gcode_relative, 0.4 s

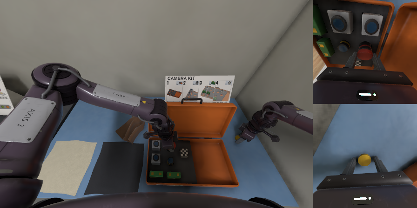R 423 -505 15, 0 0 -100, -71 71 0, 56. L 361 -80 81, -1 -27 -96, 100 -2 0, 47. Base. Head 0 49. Camera 131 -3 666, 66 0 -75, 0 -100 0

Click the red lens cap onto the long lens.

T1 G91 G1 X0.9 Y-0.2 Z-0.7
T2 G91 G1 X-0.1 Y-0.6 Z5.2 A0.0 B0.0 C0.0 S37.1
